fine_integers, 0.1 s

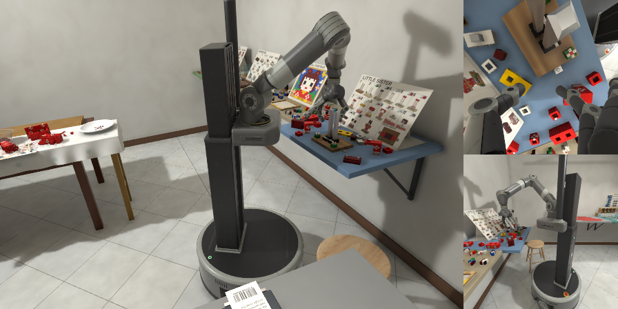R 417 273 880, 0 -7 -100, -100 2 0, 60, tips 0 -43 176, 30 124 157, 0 40 178, -30 124 158. Base. Camera 209 -1232 1427, -19 87 -45, 98 18 -7
41744,27288,87995,21672,-22051,826,6018,0,-4299,17613,3034,12436,15697,0,4049,17837,-3034,12391,15777,0,0,0

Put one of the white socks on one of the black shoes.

43090,32505,88285,18659,-24672,-1565,5974,0,-4255,17607,3034,12514,15732,0,4014,17832,-3034,12509,15695,20,0,0
